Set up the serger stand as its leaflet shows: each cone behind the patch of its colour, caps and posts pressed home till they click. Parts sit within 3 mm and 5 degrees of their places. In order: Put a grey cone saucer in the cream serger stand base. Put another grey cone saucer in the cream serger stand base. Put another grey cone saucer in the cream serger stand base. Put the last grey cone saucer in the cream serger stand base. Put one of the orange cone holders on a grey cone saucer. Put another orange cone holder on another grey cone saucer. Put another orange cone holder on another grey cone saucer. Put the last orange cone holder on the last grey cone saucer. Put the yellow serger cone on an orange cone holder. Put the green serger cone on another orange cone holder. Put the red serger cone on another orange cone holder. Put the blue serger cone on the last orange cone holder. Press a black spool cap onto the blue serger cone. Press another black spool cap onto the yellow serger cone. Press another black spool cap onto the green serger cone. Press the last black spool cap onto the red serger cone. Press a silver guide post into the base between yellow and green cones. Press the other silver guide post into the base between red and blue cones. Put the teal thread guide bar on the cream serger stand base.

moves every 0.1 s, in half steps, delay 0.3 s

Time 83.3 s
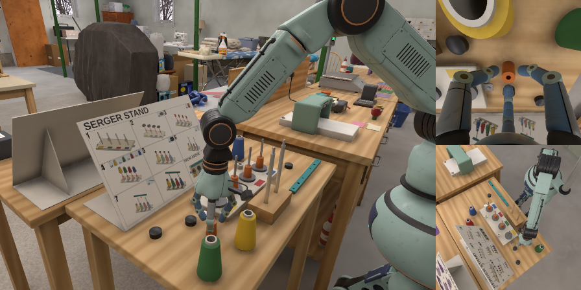C524 R505618388500600499409499459035t500475647i522513646m478513646e564492398

Rt500509495i489493493m511494494
Rt500510495i487493493m513493493
R500500500m512493494
R500490500t500509496
R500476500i488493494
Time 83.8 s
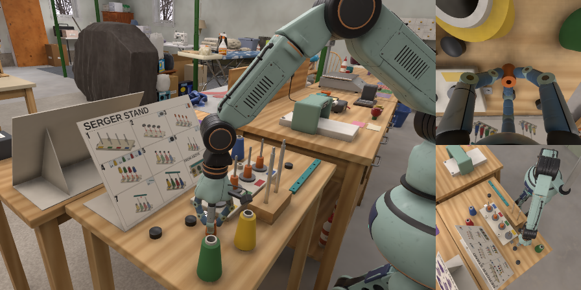C524 R505620388499600499409499459021t500483646i516509646m483509646e564493398

R500456503
R500436508
R502420518
R506410529
R506408541
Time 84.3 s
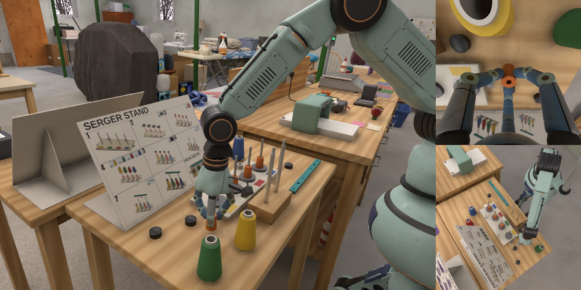C524 R505613388499600499409499459020t500483645i516509646m483509645e566490398

R507414549
R507422561
R509430568501498499500
R509442568
R509458562
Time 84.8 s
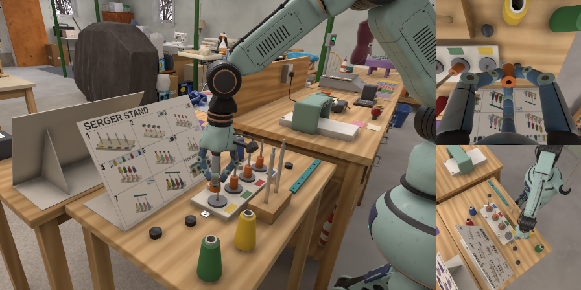C524 R506589398499600499409499459020t500483645i516509646m483509645e577478403

R507482549
R505502537
R502516521
R501522511
R500520503
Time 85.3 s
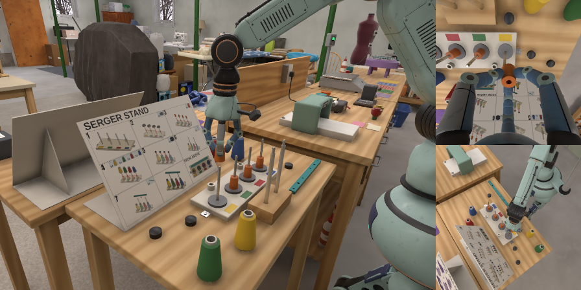C524 R508578414499600499409499458020t500483645i516509646m483509645e584472409

R500516500
hold
R500502500
hold
hold
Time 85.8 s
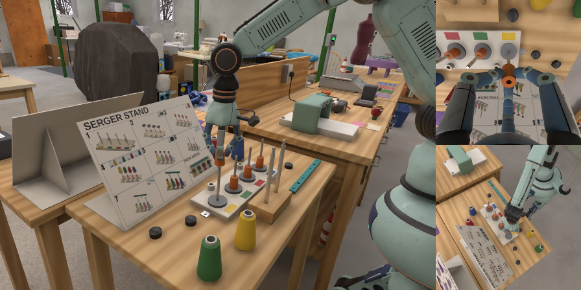C524 R509583416500600499409499458020t500483645i516509646m483509645e582474410

R500504500
R501506499499500501500
R501508499
R500508500
R500510500
R500514500
R500524500
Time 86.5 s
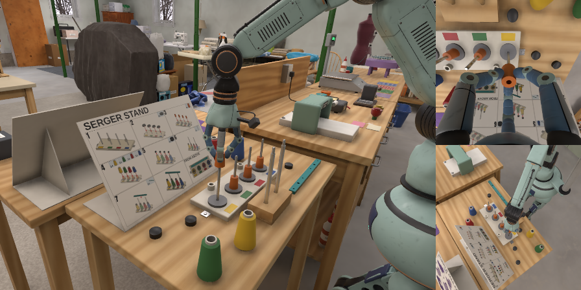C524 R509584416499600499409499458020t500483645i516509646m483509645e582474411

R500536500
R500550500
R500562500
R500568500
R500568500
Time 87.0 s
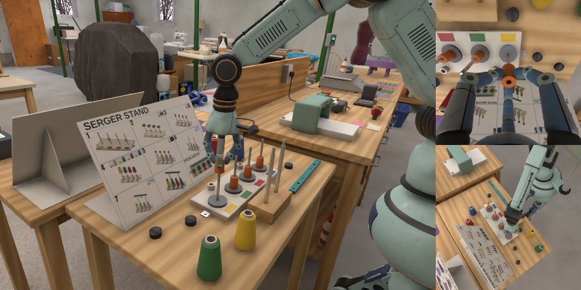C524 R509590416499600499409499458020t500483645i516509646m483509645e580476411

R500560500
R500550500
R500536500
R500524500t500506498i491494496m509495496
R500512500t500502499i497498499m503498499
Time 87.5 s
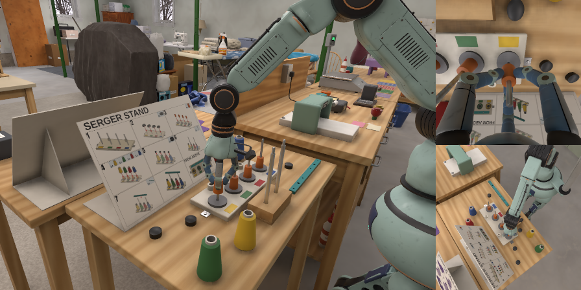C524 R509607416499600499409499458020t500483645i516509646m483509645e572484412

Rt500499500i501501500m499501500
Rt500497500i503502500m497502500
Rt500495500i504503500m496502500
Rt500493500i506503500m494503500
Rm496502500
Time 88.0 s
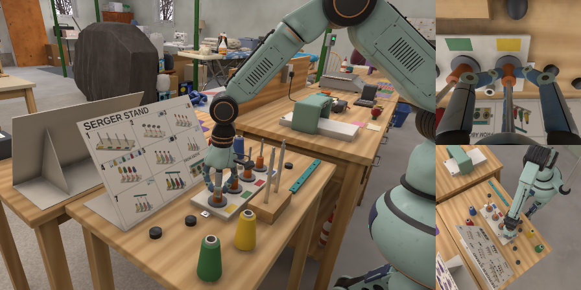C524 R509613416499600499409499458022t500482646i517509646m483510646e569487413

R500498500m498502501
R500488500t500498501
R500476497m499501501
R497460486
R492448471t500497500i502502501m498501500
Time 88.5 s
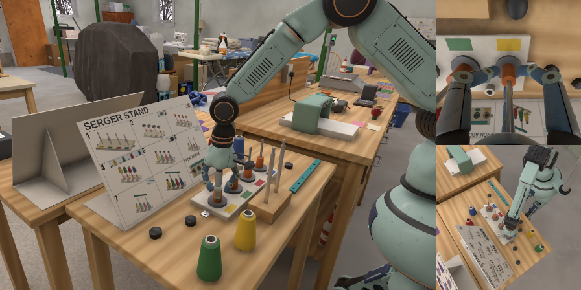C524 R509613416499600499409499458037t500474646i523513646m477513646e570487413

R492442447
R495442425t500495500i504503501m496502500
R506450411t500497500i503502500
R521458408t500496500i504502500m496502500
R540464412t500498500
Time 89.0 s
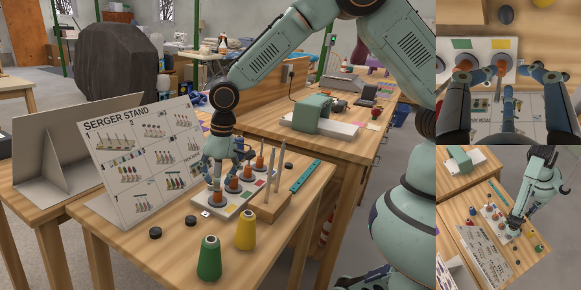C524 R508602410499600499409499458042t500471647i525514647m475514647e574482409

R553474418
R559488432
R559502451
R545516471
R528526485
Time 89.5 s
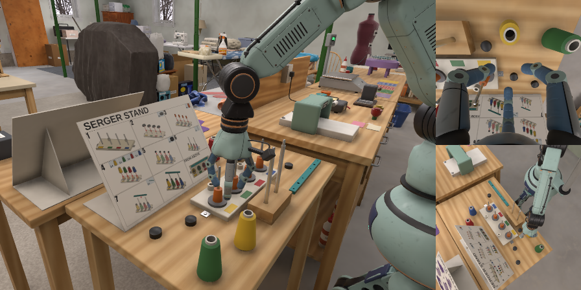C524 R515591386499600500409499458051t500466647i529517647m471517647e582473399

R514528494
R506524497
R500514500
hold
hold
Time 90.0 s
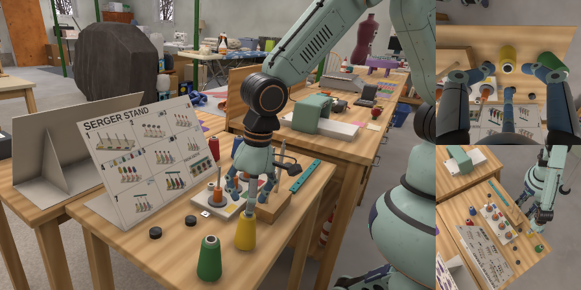C524 R526595379499600499409499458052t500466647i529517647m471517647e586471396

hold
R501514501
R501530501500502497500
R500538500
R499538501500500500500t500507500i494496500m506497500
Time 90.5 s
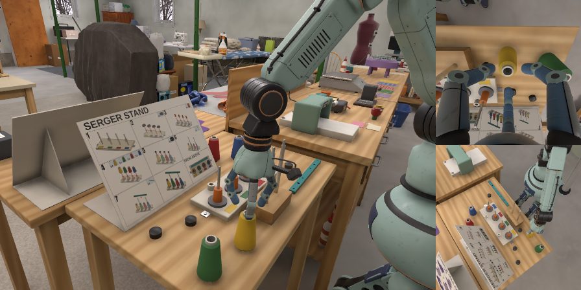C524 R526597379499600499409499458052t500466647i529517647m471517647e584471396

R501530501t500513500i489493500m511494500
R500518500t500509500i492495500m508495500
R500508500t500505498i493496497m507496497
Rt500509496i487493494m512493494
Rt500515493i481489490m519489490
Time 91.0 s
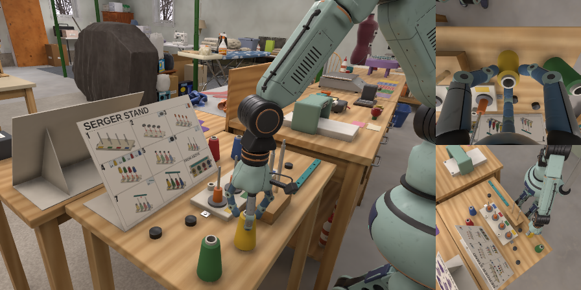C524 R526606379500600499409500459037t500475647i523513647m477514647e579476395

hold
R500500500m518490491
R500490500
R497476503
R494456513
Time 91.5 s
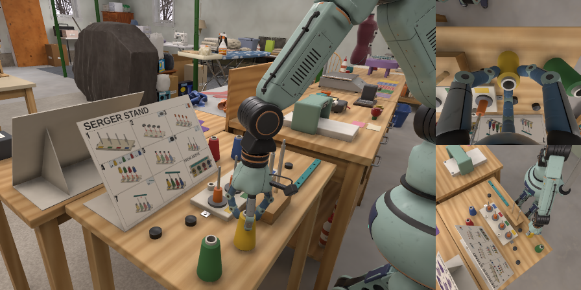C524 R526607379500600499409500459034t500476646i522512646m478513646e579476395

R491440524
R483428539
R477420549
R473420556
R473424559
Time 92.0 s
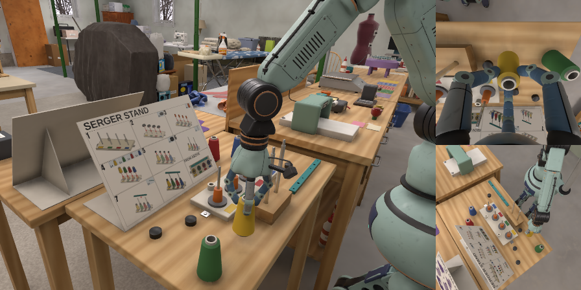C524 R525596383500600499409499459034t500476646i522512646m478513646e583472397

R473426562
R470426565
R470432565
R469440564
R473458556
